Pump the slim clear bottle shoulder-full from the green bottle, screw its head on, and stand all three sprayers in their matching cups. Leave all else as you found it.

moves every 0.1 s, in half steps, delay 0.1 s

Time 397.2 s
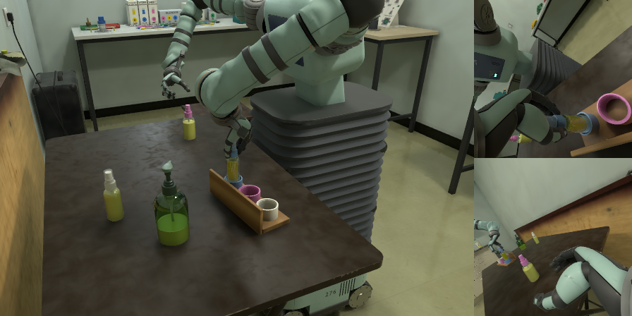C526 R448596581567535434428504430051t513507604i518571605m503571606e465523657 L497594452476596516441499419021t513478605i519445605m505444606e552510426

Lt500509500i500489500m500489500
Lt500510500i500489500m500489500
hold
hold
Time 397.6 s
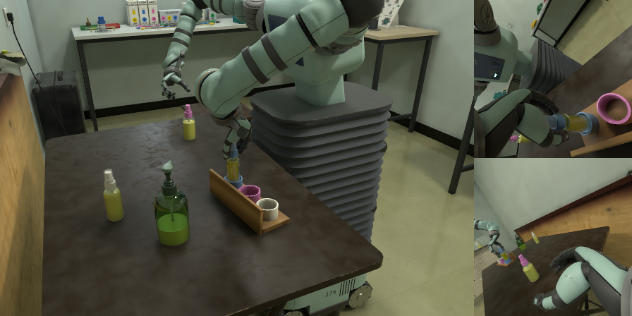C526 R448596581567535434428504430051t513507604i518571605m503571606e465523657 L497594452476596516441499419037t512485605i519436605m506435606e552510426

hold
Li501499501
hold
L503496500
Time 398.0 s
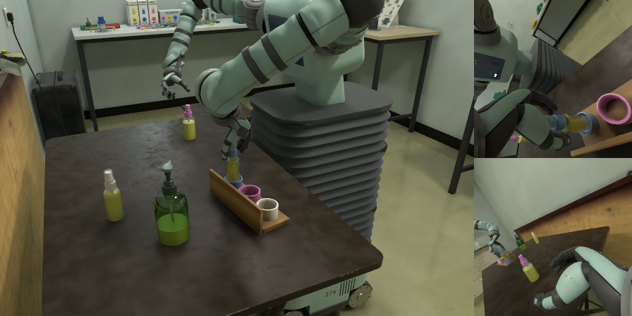C526 R448596581566535434428504430051t513507604i518571605m503571606e465523657 L497594452476596516441499419045t512489604i520432605m506432606e552510426

L503484500
L501468502
L498454511
L493444525500498500500
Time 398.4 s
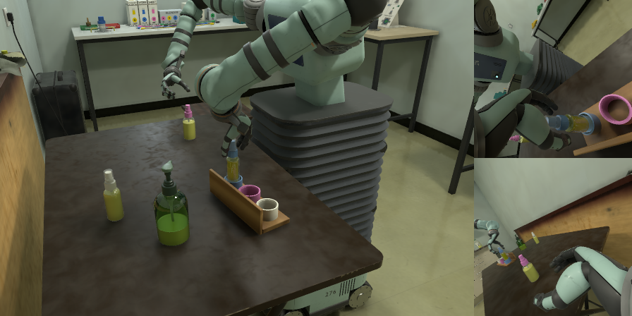C526 R448596581567535434428504430051t513507604i518571605m503571606e465523657 L497590452476596516441498419045t512489604i520432606m506431606e553509426

L484452548501496502500
L477468568501494502500
L471484581503492500500
L467494592503490500500e449492514
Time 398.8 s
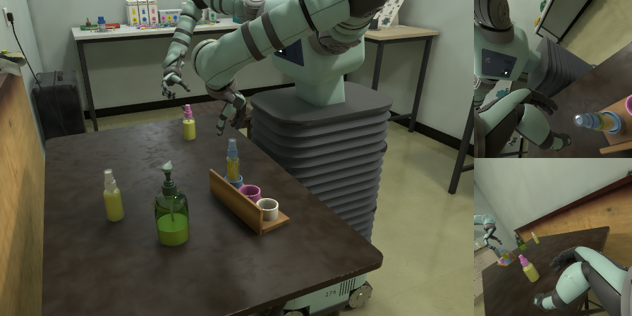C526 R448596581566535434428504430051t513507604i518571605m503571606e465523657 L492581464475596515444498417045t512490604i520432606m506431606e551506428

L466500597501490502500e442488519
L465500600502490503500
L465500600502488503500
L466500597502488503500
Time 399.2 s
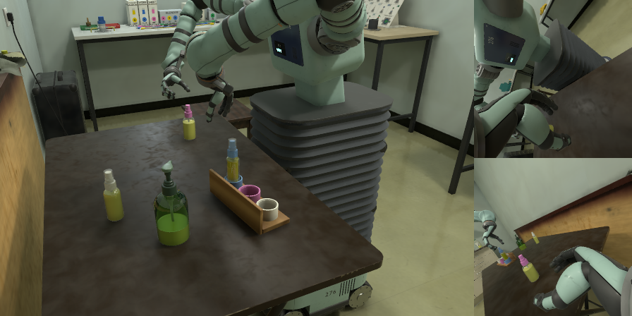C526 R448596581567535434428504430051t513507604i518571605m503571606e465523657 L484581485473595514451498413045t512490604i520432606m506431606e537504432

L467500599504490502500
L465502600504490502500
L464502599502490503500
L464500599502490503500
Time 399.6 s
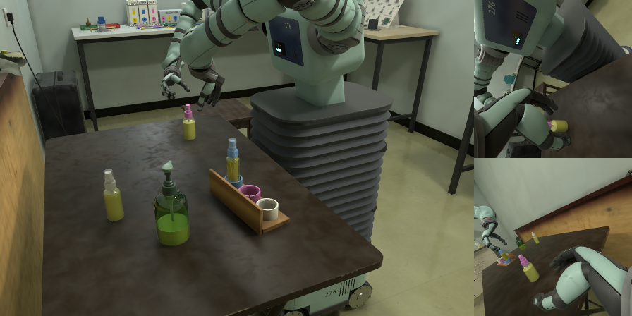C526 R448596581567535434428504430051t513507604i518571605m503571606e465523657 L477582504472595513457499410045t512490604i520432606m506431606e526504438

L466500597502490503500
L466502597502490503500
L469508588502490503500
L474516574502492503500
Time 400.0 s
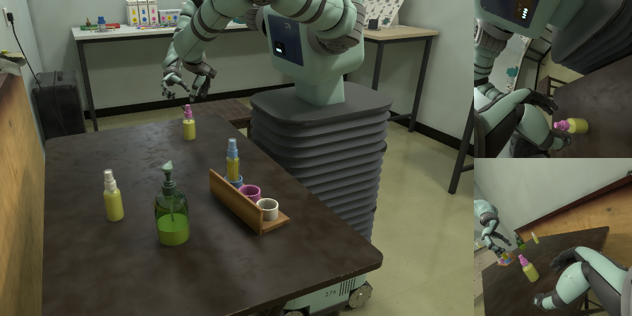C526 R448596581567535434428504430051t513507604i518571605m503571606e465523657 L468583528469595511464499407045t512490604i520432606m506431606e508502456

L483524546502494503500
L494530519
L501522504
hold
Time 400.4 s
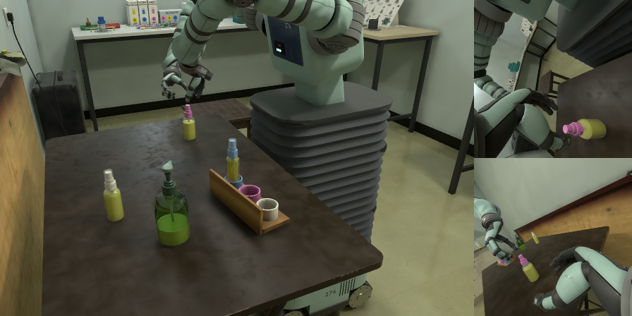C526 R448597581567535434428504430051t513507604i518571605m503571606e465523657 L464589537468594511468500405045t512490604i520432606m506431606e503506461

hold
hold
hold
hold
